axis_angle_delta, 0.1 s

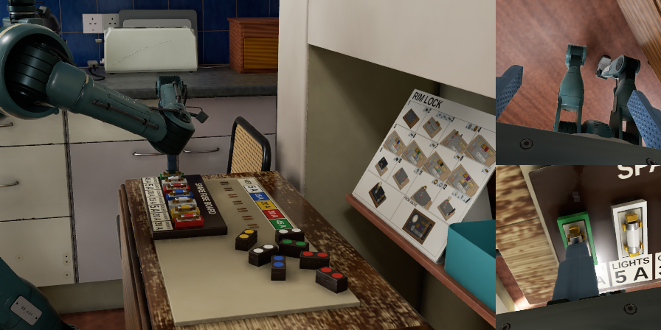R 517 -134 817, 1 1 -100, -65 -76 -1, 0. L 309 167 1076, 0 0 -100, 0 -100 0, 110. Base. Camera -701 -1288 1294, 77 57 -27, 60 -80 1

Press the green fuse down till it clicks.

right position: -0.1 -0.1 -1.4; rotation: -0.16 0.98 -0.08 0.4; gripper: 0.1
left position: 0.2 0.0 0.0; rotation: 0.11 0.99 0.01 0.1
base: 0.0 0.0 0.0
